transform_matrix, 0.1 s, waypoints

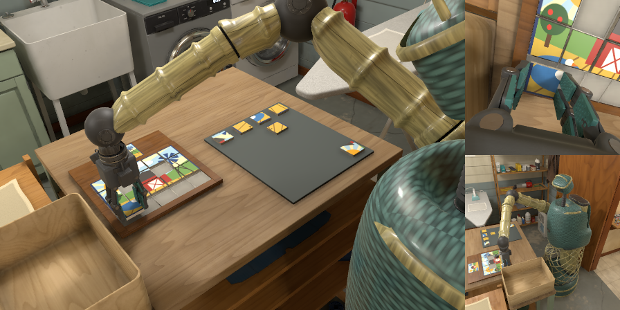R 720 244 53, -1 -1 -100, -4 -100 1, 50. Base. Camera -112 534 794, 64 -48 -59, -65 -76 -8
matrix: 0.999 -0.043 -0.007 0.720 -0.043 -0.999 -0.010 0.244 -0.006 0.010 -1.000 0.053; gripper: 0.050
base: 0.000 0.000 0.000

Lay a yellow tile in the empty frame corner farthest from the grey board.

matrix: 0.999 -0.046 -0.002 0.723 -0.046 -0.999 -0.003 0.252 -0.002 0.003 -1.000 0.049; gripper: 0.047
